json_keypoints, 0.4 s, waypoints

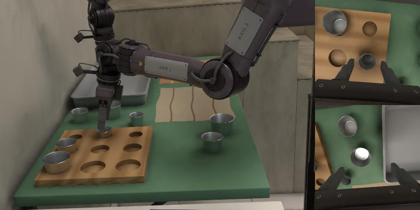R 560 -239 132, 0 0 -100, 0 -100 0, 110. L 548 -23 70, 22 1 -97, 1 -100 0, 63. Base. Camera 272 1133 556, 9 -93 -36, -99 -7 -8
{"right": {"points": [560.4, -239.7, 251.9, 560.3, -174.5, 132.0, 559.9, -304.5, 131.8]}, "left": {"points": [521.5, -23.2, 187.0, 548.6, -64.0, 69.9, 547.8, 18.8, 70.2]}, "base": [0.0, 0.0, 0.000]}

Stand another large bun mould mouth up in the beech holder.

{"right": {"points": [560.1, -239.6, 251.9, 560.2, -174.5, 132.0, 559.7, -304.5, 131.9]}, "left": {"points": [460.5, -28.4, 210.5, 487.6, -73.2, 93.3, 486.8, 17.6, 93.6]}, "base": [-0.1, 0.0, 0.000]}
